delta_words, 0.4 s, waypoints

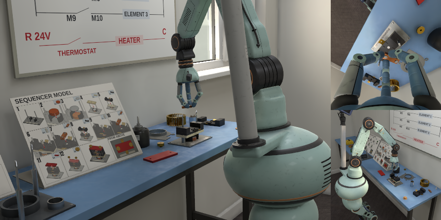R 90 286 1579, 8 100 -5, -88 10 47, 12, tips 0 -12 145, 13 7 145, -13 8 145. Base. Camera 445, -1 19 98, 100 4 0

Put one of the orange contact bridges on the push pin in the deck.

R right 9 down 68 away 13 cw 8 tipright 1 close 12t500511494i480492489m520492489 B500500500
